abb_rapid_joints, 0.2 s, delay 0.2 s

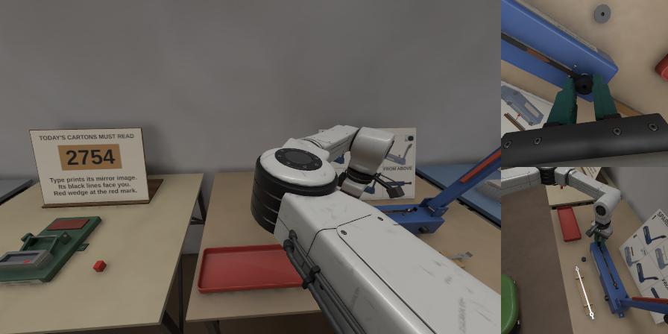R joints -21 90 96 77 -91 -84 -91, 854 -183 106, 0 0 -100, -59 81 0, 25. Torso joints 348. Base. Camera 530 180 510, 83 -14 -54, -17 -99 0
MoveAbsJ [-21.4,90.0,96.4,76.7,-91.4,-83.8,-91.0], vmax, fine, tool0;
g_MoveTo 25.3;
Set_torso [347.8];
Set_base [0.0,0.0,0.0];

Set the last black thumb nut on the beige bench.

MoveAbsJ [-21.4,90.7,96.8,76.6,-92.3,-83.6,-144.4], vmax, fine, tool0;
g_MoveTo 0.0;
